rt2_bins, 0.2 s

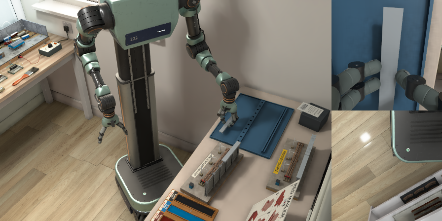R 98 -240 769, 0 0 -100, -1 100 0, 126, tips 0 -75 146, 12 74 147, -12 74 147. L 361 309 825, 1 1 -100, -87 -50 -2, 16, tips 0 18 145, 12 -14 146, -12 -15 146. Base. Camera 1540 -603 2139, -70 33 -64, 46 89 -4

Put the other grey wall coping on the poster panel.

0 128 128 128 128 128 128 0 128 128 128 128 128 128 128 128 128 150 112 146 128 128 126 253 128 128 128 128 128 128 128 128 128 128 128 128
